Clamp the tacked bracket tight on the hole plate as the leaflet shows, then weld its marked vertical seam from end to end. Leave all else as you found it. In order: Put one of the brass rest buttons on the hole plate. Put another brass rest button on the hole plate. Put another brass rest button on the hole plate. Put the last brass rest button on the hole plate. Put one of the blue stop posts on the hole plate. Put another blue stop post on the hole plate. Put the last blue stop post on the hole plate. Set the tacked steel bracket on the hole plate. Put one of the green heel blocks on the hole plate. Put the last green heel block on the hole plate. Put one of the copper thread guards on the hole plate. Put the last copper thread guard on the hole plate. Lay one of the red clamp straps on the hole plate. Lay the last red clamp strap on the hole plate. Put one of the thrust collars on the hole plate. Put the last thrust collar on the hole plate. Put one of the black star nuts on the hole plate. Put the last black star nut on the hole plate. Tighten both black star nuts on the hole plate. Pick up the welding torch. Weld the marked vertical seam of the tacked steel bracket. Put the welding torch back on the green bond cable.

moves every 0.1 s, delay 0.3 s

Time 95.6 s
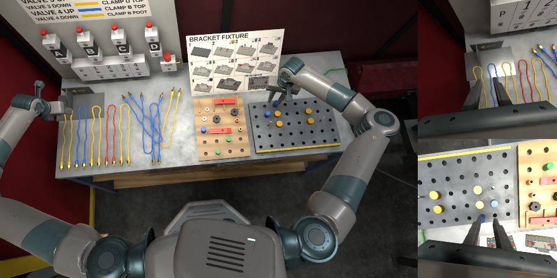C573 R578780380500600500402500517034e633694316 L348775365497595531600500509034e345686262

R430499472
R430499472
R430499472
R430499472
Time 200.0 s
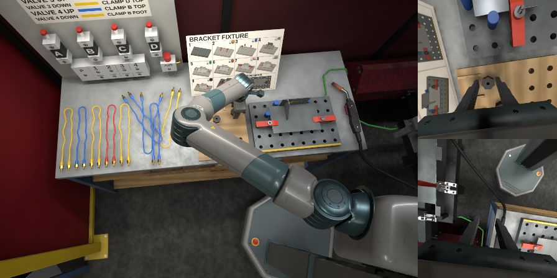C573 R705762333500600500401500490046e779688292 L536797374500600500509500400049e488689316

L501499499
L501497499
L502485499
L503470498
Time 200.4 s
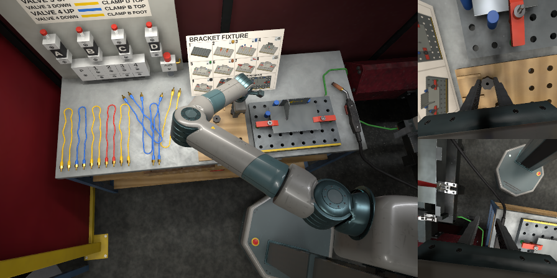C573 R705762333500600500401500490046e779688292 L536797374500600500509500400036e488689316

L509455498
L516446497
L526446496
L536450495
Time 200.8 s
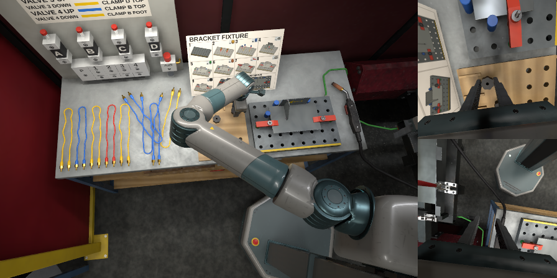C573 R705762333500600500401500490046e779688292 L536792374500600500509500400036e487688315

L548459493
L558467492
L567477492e527499538
L571485491e534500544
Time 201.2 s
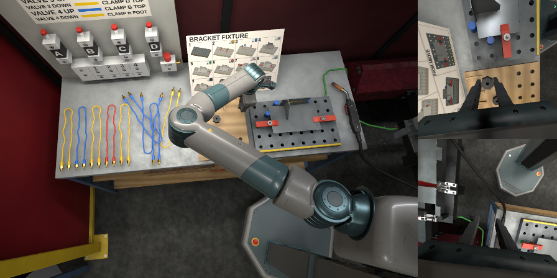C573 R705762333500600500401500490046e779688292 L545776373500600501509501400036e486684314

L574492490e539501547
L576495490
L576497490
L576498490
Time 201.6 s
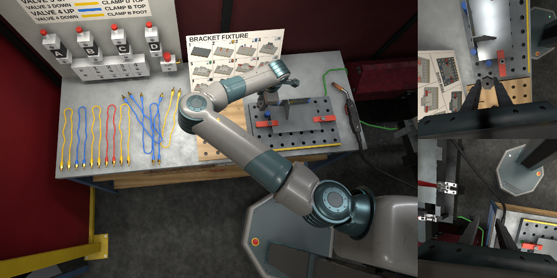C573 R705762333500600500401500490046e779688292 L565769371500600500509500400036e493684324

L576499490
L576499490e560508543
L576500490e565507541
L576500490e568505538
